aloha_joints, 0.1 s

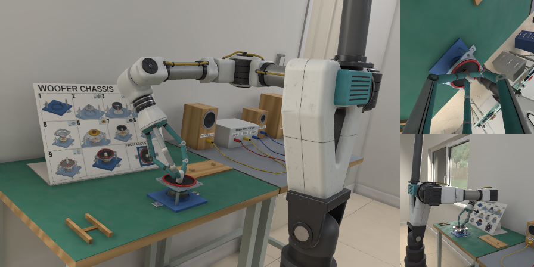R joints 94 12 -94 94 123 -101 -111, 400 36 75, -58 -16 -80, -77 -21 60, 12, tips 0 -9 199, 12 7 199, -12 7 199. Torso joints 290. Base. Camera -274 764 435, 63 -75 -23, -74 -66 12
[1.642, 0.216, -1.635, 1.643, 2.147, -1.756, -1.945, 0.07, 0.000, -0.009, 0.199, 0.012, 0.007, 0.199, -0.012, 0.007, 0.199, 0.290, 0.000, 0.000, 0.000]

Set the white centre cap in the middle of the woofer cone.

[1.632, 0.216, -1.640, 1.643, 2.136, -1.750, -1.947, 0.00, 0.000, -0.007, 0.198, -0.001, 0.005, 0.195, 0.001, 0.004, 0.195, 0.290, 0.000, 0.000, 0.000]
